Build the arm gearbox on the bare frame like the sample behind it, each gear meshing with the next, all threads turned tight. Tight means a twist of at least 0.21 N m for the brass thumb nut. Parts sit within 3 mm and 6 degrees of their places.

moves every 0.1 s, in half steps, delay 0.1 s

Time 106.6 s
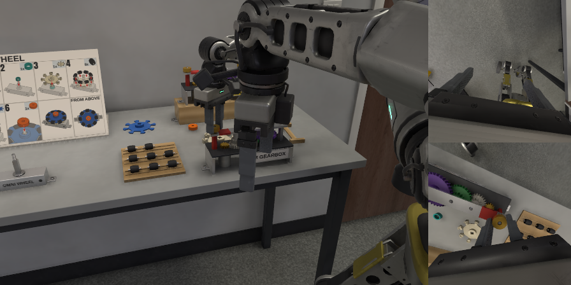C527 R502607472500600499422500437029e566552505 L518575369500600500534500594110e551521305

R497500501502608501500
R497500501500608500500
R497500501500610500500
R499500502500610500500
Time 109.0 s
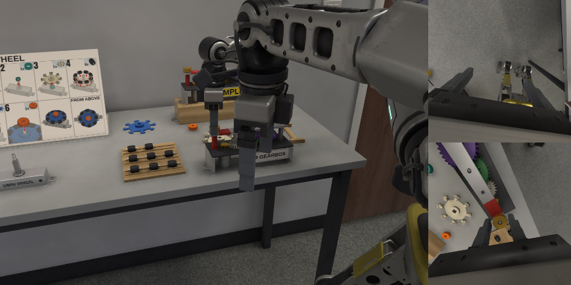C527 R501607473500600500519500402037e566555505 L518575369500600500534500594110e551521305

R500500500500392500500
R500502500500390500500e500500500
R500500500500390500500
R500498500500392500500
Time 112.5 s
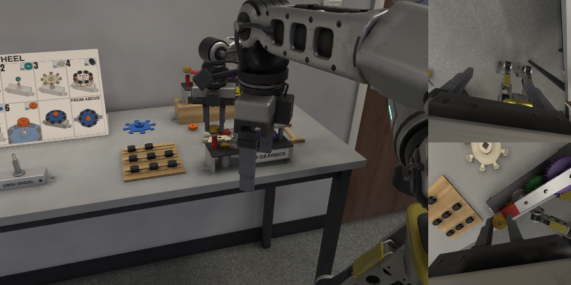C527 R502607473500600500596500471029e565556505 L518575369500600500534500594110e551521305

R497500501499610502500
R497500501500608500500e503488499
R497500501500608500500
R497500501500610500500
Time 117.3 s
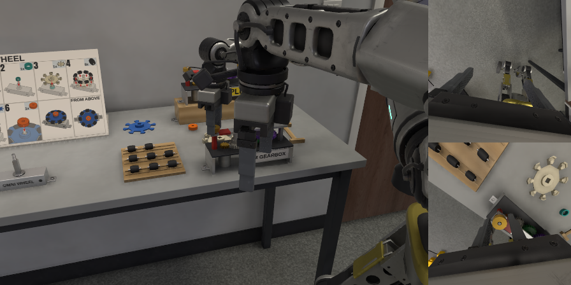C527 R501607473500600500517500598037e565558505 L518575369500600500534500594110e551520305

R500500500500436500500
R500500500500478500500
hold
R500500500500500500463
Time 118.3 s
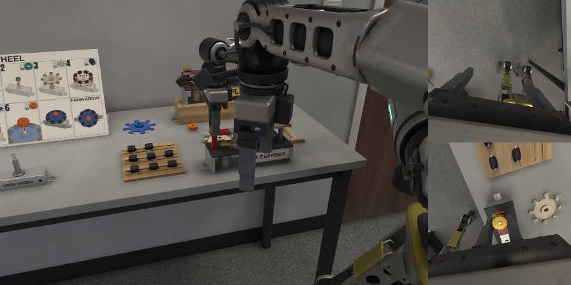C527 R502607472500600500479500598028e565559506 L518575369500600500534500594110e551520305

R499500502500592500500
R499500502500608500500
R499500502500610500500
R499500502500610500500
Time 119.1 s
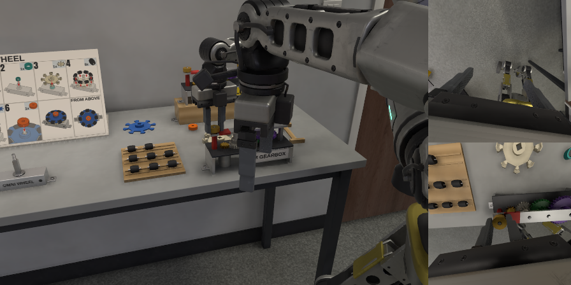C527 R502607473500600500598500521028e566557505 L518575369500600500534500594110e551521305

R498500499500610500500
R498500499500608500500
R497500501498608499500
R497500501498610499500e501488498
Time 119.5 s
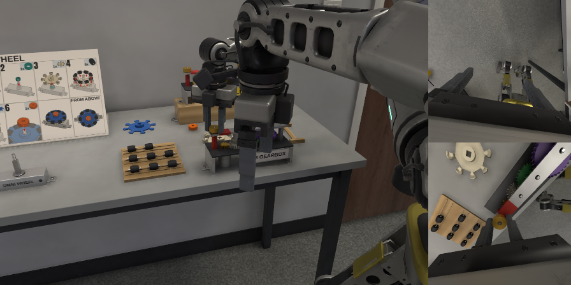C527 R502608473500600500582500443028e566557505 L518575369500600500534500594110e551521305

R497500501500610500500
R497500501500608500500
R497500501500608500500
R497500501500610500500
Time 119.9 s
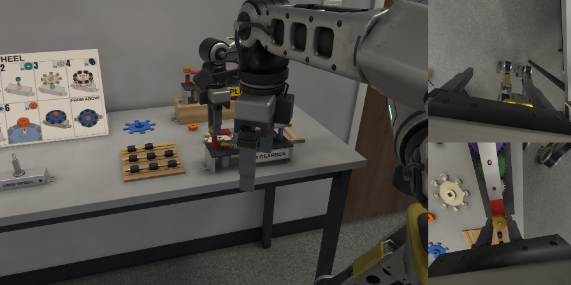C527 R502608473500600500514500401028e566554505 L518575369500600500534500594110e551520305

R497500501500610500500
R497500501500610500500
R497500501500610500500
R497500501500608500500
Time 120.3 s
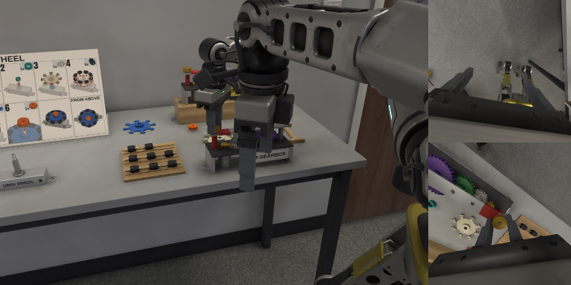C527 R502608472500600500437500423028e566553505 L518575369500600500534500594110e551520305

R497500501500608500500e501486496
R497500501500610500500
R497500501500610500500
R497500501500608500500
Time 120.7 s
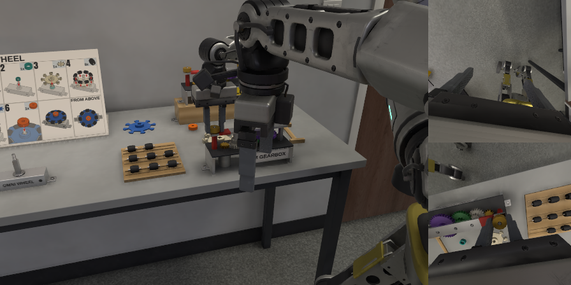C527 R502608472500600500400500494028e566551504 L518575369500600500534500594110e551521305

R497500501500608500500
R499500502500610500500
R499500502500602500510
R499500502500564500509
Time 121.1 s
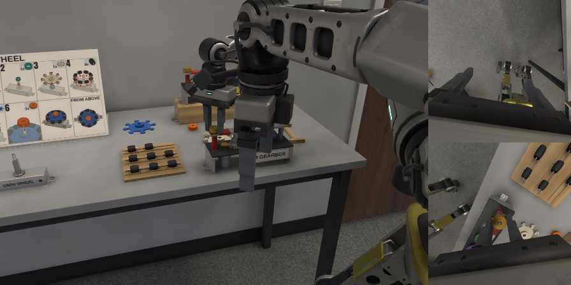C527 R502608473500600500426500567038e566549504 L518575369500600500534500594110e551521305

hold
hold
R500500500500492500500
R500500500500456500500
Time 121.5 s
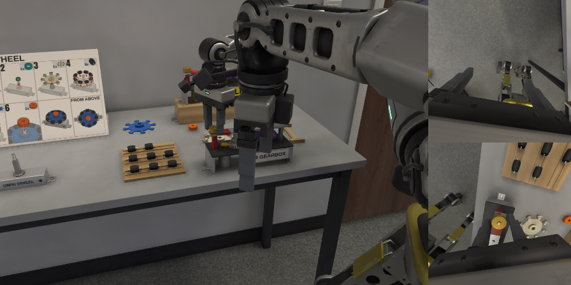C527 R501608473500600500432500573037e566549504 L518575369500600500534500594110e551521305

R500500500500418500500
R500502500500400500500
R500500500500396500500
R500500500500396500500
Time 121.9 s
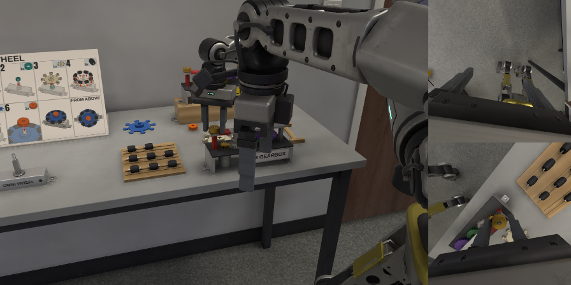C527 R501608473500600500401500512037e566551504 L518575369500600500534500594110e551521305

R500500500500396500500e500500500
R500500500500396500500
R500500500500396500500
R500502500500396500500
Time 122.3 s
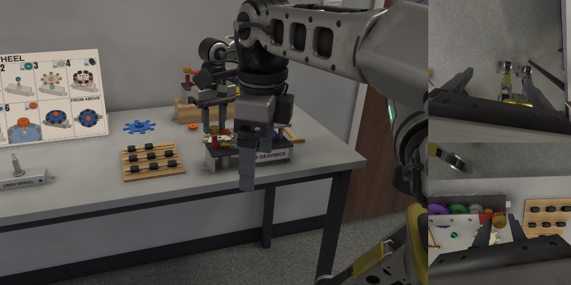C527 R502608473501600500421500439037e566552504 L518575369500600500534500594110e551521305

R498500499499396502500
R500500500500396500500
R500500500500398500500
R500500500500398500500
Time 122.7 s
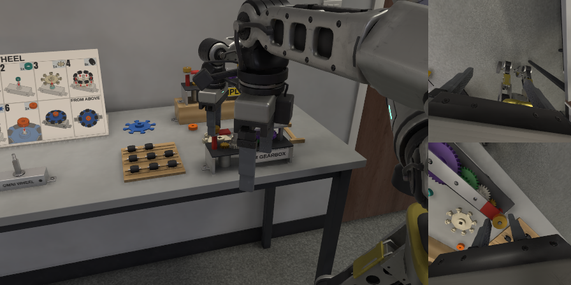C527 R501608473500600500487500401037e566554505 L518575369500600500534500594110e551521305

R500500500500396500500
R500500500500396500500
R500500500500396500500
R500500500500396500500
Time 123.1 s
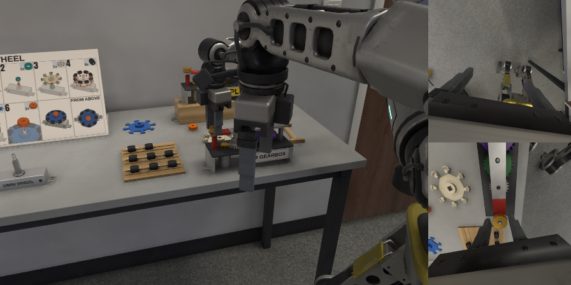C527 R501608473500600500561500421037e565556505 L518575369500600500534500594110e551521305

R500500500500396500500
R500500500500396500500
R500500500500396500500e502498501
R500500500500396500500
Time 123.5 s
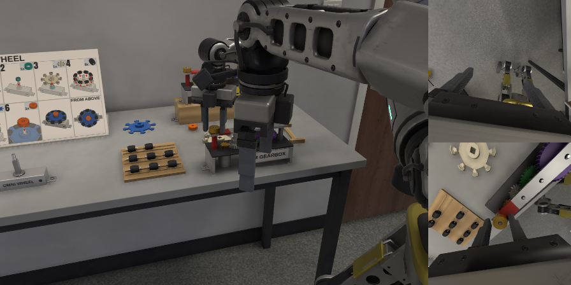C527 R501608473500600500599500488037e565557505 L518575369500600500534500594110e551521305

R500500500500396500500
R500500500500396500500
R500500500500404500500
R500500500500440500500
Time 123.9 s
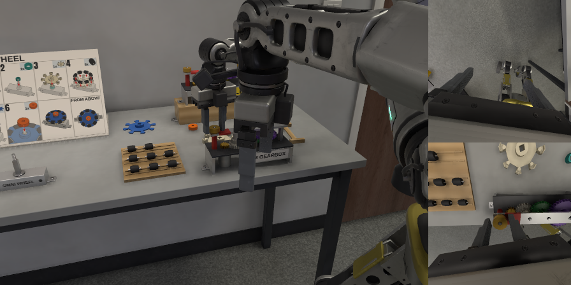C527 R501608473500600500580500560037e565558505 L518575369500600500534500594110e551521305

hold
hold
R500500500500500500463
hold
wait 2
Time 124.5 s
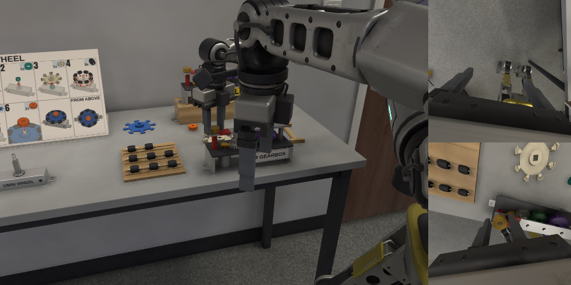C527 R501608473500600500574500567037e565558505 L518575369500600500534500594110e551521305

hold
hold
hold
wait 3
R500500500500544500500
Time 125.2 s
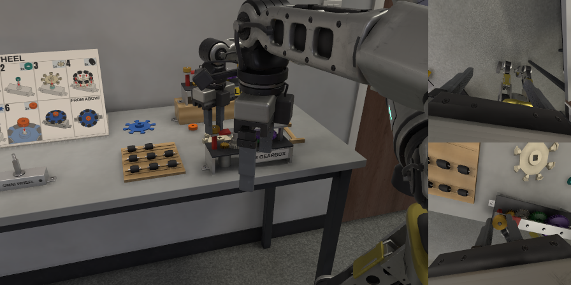C527 R501608473500600500574500567029e565558505 L518575369500600500534500594110e551521305

R500500500500588500500
R500500500500604500500
R500500500500606500500
R498500499500606500500e501490498
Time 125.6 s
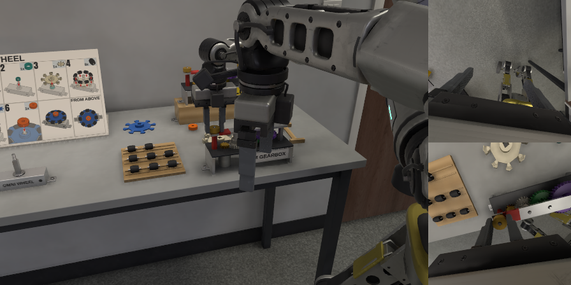C527 R502608473500600500600500501029e565558505 L518575369500600500534500594110e551521305

R498500499500606500500
R498500499500606500500
R498500499500606500500
R498500499500604500500
